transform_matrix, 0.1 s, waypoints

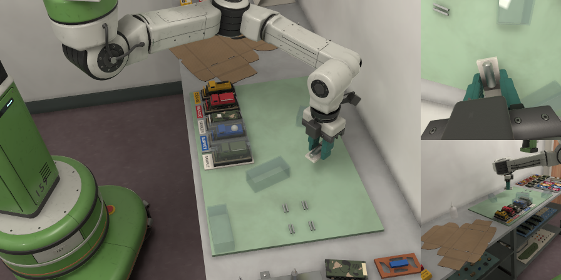R 829 94 81, 1 0 -100, -79 61 -1, 31. Base. Camera 802 -723 935, -22 67 -71, 97 23 -8
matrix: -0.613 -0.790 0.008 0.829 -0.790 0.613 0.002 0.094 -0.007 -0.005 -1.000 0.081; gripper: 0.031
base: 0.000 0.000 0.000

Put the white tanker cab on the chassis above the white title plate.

matrix: -0.339 -0.941 0.003 0.795 -0.941 0.339 0.001 0.109 -0.002 -0.003 -1.000 0.102; gripper: 0.021
